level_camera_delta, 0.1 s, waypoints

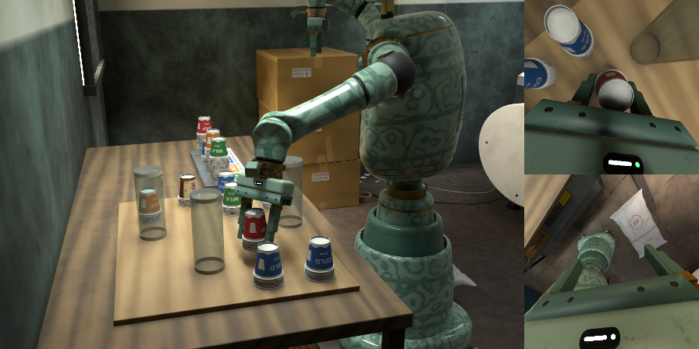R 194 193 2000, 0 100 0, 26 0 97, 110. L -21 456 981, -19 94 -29, -82 1 58, 55. Base. Camera 519, -1 31 95, 100 2 0

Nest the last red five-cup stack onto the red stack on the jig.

R500501500 L501480516500499500498 B500500500
